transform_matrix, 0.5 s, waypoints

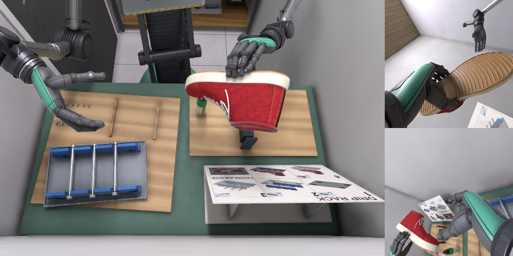R 489 -197 398, 11 97 -23, 94 -18 -29, 90, tips 15 -5 124, 21 99 125, 4 99 125, -12 100 122, -27 98 106. L 467 133 353, 86 -46 -24, 9 59 -80, 66, tips 16 -6 125, 21 -87 126, 4 -86 125, -12 -86 122, -27 -88 110. Base. Camera 782 -60 911, -35 9 -93, 19 98 3
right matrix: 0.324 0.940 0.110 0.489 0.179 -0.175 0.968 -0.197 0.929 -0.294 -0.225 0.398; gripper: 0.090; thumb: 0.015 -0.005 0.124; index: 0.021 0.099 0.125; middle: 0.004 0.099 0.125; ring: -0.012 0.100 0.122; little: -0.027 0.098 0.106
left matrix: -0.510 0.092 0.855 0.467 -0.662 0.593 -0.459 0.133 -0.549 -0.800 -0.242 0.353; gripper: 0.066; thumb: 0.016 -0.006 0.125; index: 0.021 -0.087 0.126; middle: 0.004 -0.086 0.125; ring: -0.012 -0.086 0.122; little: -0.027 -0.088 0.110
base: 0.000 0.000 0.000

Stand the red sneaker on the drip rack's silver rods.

right matrix: 0.297 0.955 -0.004 0.489 0.198 -0.058 0.979 -0.188 0.934 -0.292 -0.206 0.389; middle: 0.004 0.100 0.125; little: -0.028 0.100 0.105
left matrix: -0.480 0.468 0.742 0.463 -0.531 0.519 -0.670 0.079 -0.698 -0.716 -0.001 0.343; gripper: 0.051; thumb: 0.016 -0.041 0.119; index: 0.021 -0.069 0.125; middle: 0.004 -0.076 0.124; ring: -0.012 -0.080 0.122; little: -0.027 -0.089 0.110
